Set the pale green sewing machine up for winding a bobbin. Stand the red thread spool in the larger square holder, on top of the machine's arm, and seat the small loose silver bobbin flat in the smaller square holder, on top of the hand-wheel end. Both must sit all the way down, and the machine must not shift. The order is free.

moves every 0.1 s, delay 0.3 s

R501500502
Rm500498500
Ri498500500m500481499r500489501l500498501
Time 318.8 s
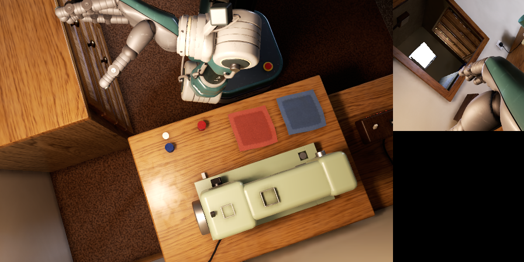C581 R459616297415504448447488584096t515488623i521606624m504606625r487607622l472604602e501700309

Ri496500500m500456485r500458494l502476507
Ri495500500m502445462r502437467l506446496
Rm502459456r503450448l507439468
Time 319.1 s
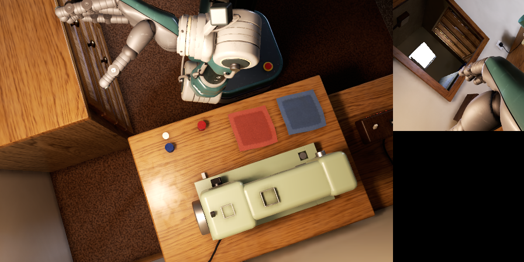C581 R459616297415505448447488584096t515488623i521606624m504605625r487606622l472604602e501700309

Ri498500500m502483469l505462455
Rl501489465
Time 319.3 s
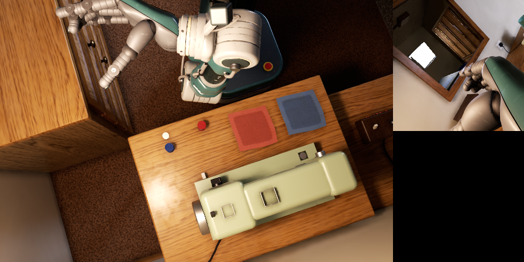C581 R459616297415505448447488584085t515488623i518605624m504572617r487576620l473589608e501700309

Rm500499494l500500486
Ri500499500m500500496r500501495l500501494
